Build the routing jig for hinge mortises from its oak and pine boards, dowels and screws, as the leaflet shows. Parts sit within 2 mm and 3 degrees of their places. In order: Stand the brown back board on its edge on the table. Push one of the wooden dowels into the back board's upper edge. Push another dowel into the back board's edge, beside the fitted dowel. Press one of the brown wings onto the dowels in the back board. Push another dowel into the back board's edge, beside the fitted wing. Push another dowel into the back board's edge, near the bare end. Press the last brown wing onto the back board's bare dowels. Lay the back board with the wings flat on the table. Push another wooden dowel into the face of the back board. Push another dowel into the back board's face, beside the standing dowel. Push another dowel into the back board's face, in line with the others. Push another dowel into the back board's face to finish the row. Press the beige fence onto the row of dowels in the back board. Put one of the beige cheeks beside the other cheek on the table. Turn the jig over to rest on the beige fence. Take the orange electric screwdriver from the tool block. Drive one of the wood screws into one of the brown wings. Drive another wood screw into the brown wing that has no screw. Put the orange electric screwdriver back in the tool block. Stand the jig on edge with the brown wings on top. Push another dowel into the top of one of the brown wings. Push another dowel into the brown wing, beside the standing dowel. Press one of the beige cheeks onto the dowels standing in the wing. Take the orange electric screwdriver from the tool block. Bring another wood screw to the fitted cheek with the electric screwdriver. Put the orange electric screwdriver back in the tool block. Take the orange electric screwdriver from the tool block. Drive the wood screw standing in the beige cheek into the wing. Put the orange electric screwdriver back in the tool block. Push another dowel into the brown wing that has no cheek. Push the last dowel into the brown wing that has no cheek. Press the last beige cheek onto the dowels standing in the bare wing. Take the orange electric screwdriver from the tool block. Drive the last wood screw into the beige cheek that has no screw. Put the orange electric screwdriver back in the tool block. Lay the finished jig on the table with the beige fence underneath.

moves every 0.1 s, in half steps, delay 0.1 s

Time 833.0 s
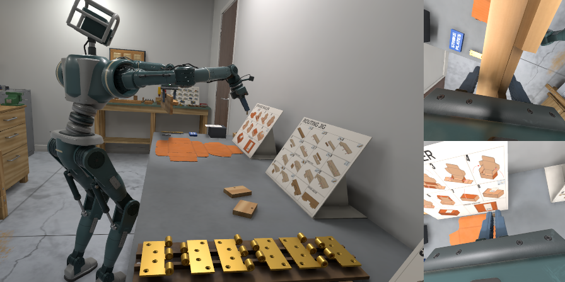C512 R547536617549586511522500403006e469499557 L429543723500600501405500470058e355488706

hold
hold
B499500499
B497499498
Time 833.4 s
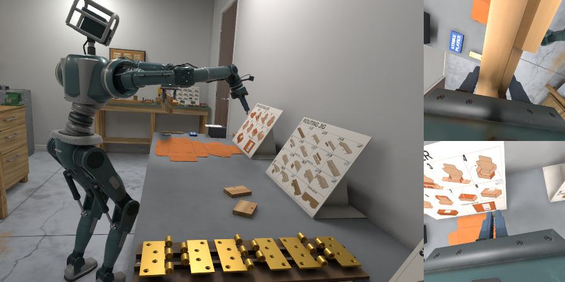C512 R547536615549586511522500402006e469499556 L429543722500600501404500470058e356488706

B495498497
L498494497 B494498497
B493498496
B492498495
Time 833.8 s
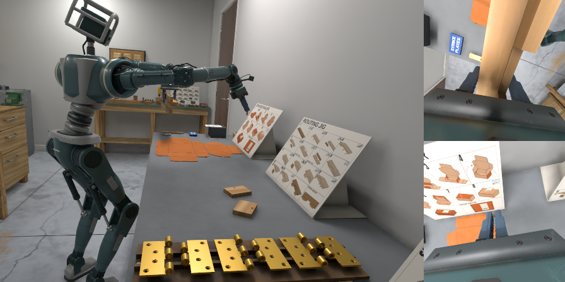C512 R547536612549586511521500402006e468499553 L429543720500600501404500471058e356488704

B491497494
B490497494
B490497494
B490497494
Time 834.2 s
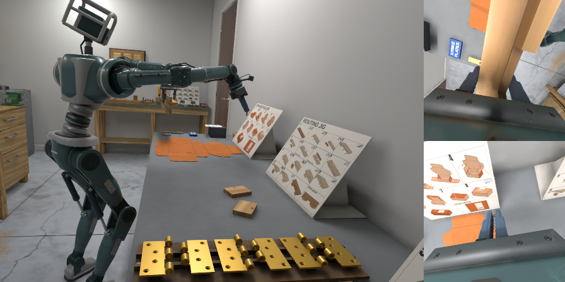C512 R546536605549586510520500402006e466499547 L430543715500600501404500473058e356488700

B490496494
B490496494
B491497494
B491498494
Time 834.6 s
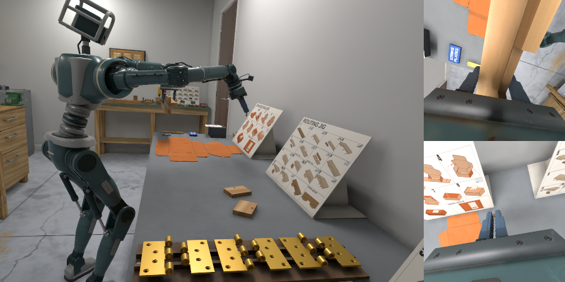C512 R544536597549586509518500402006e463499541 L430543709500600501403500474058e356488695

B492498495
B493497495
B494498496
B495498497
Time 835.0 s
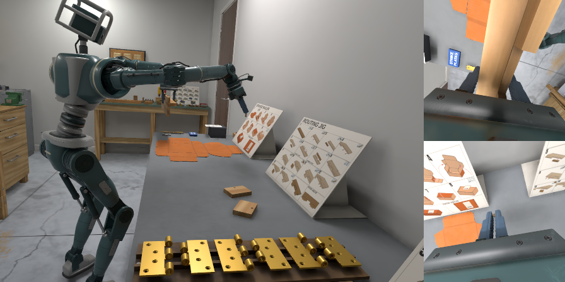C512 R543536591550586508516500401006e461499535 L431543704500600501403500476058e356488692

B496499498
hold
hold
B499500499
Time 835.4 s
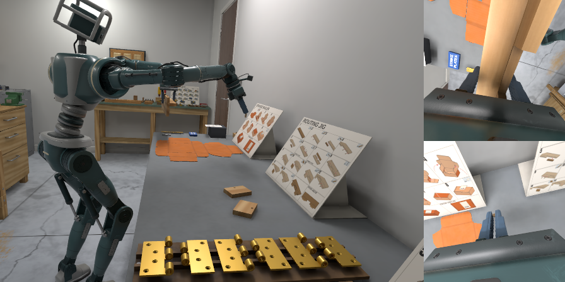C512 R542536588550586508516500401006e460499533 L431543702500600501403500477058e356488690

B498499498
B496498498
B495498497
B493498496
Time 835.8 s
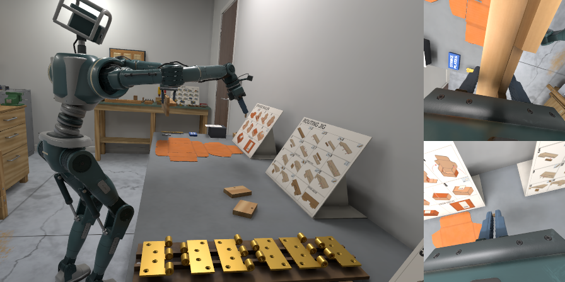C512 R542536586550586508515500401006e460499532 L431543701500600501403500477058e357488689

B492498495
B492497495
B491497495
B491497494
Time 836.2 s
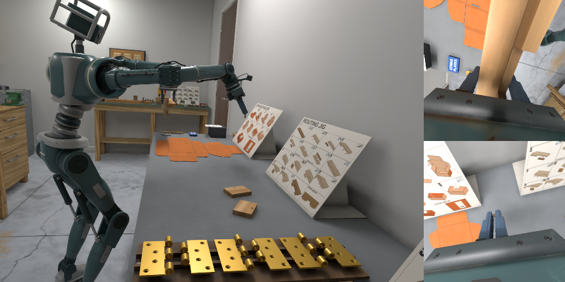C512 R540536580550586507514500401006e458499527 L431543697500600501402500478058e357488686

B490497494
B490497493
B490497494
B490497494
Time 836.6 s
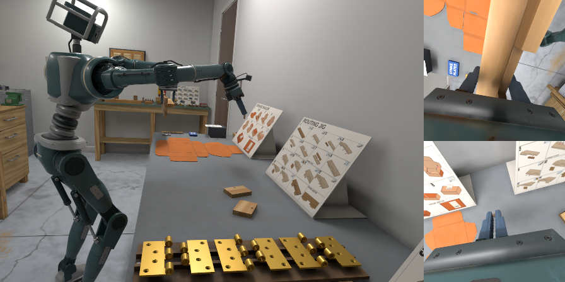C512 R539536573550586506512500401006e455499521 L431543691500600501402500480058e357488682

B490497494
B491497494
B492497495
B493498496
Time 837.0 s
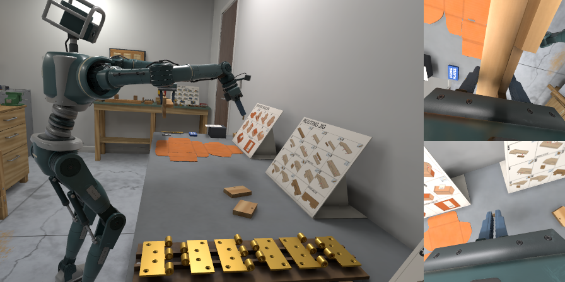C512 R537536565550586505510500401006e452499515 L431543685500600501402500482058e357488677

B494498496
B496499497
B497499498
hold
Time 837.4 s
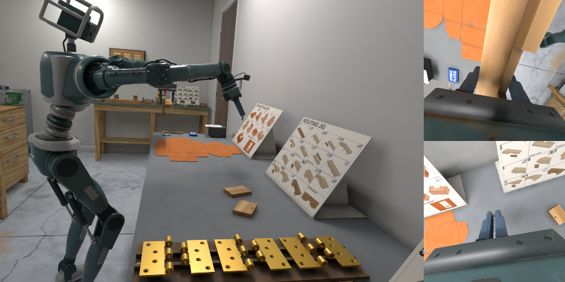C512 R535536561550586505509500400006e450499511 L432543682500600501401500483058e357488675

hold
B499499499
B497499498
B496499497
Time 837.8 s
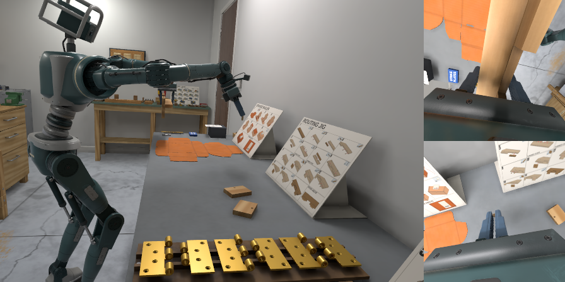C512 R535536560550586505509500400006e450499511 L432543681500600501401500483058e357488674

B495498497
B493498496
B492497495
B491497495
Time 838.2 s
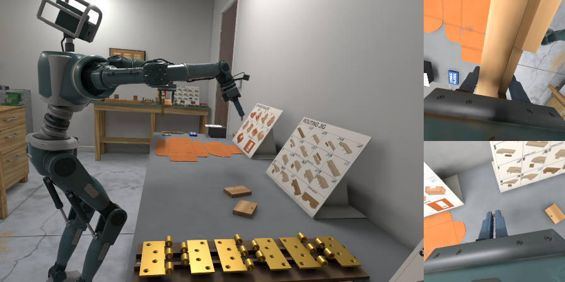C512 R534536556550586504508500400006e448499507 L432543678500600501401500484058e357488672

B491497495
B490497494
B490497493
B490497493
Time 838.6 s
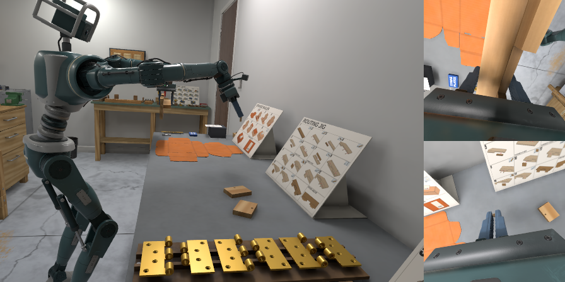C512 R532536549550586503507500400006e445499502 L432543673500600501401500486058e356488668

B490497494
B490497494
B491497495
B492497495
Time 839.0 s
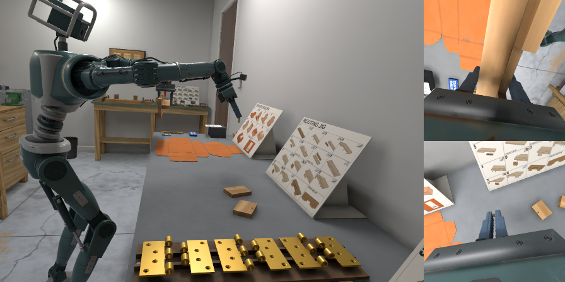C512 R529536541550586503505500400006e442499496 L431543667500600501401500487058e356488663

B492497495
B493498495
B494498496
hold
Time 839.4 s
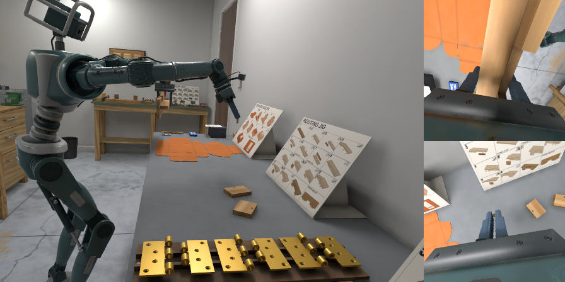C512 R527536535550586502503500400006e439499491 L431543662500600501401500489058e356488660

B498499499
hold
B498500499
B498500499
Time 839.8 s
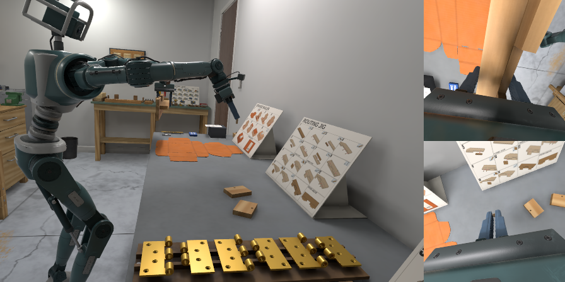C512 R527536533550586502503500400006e438499489 L431543661500600501401500489058e356488658

B497499498
B496498497
B494498496
B493498496
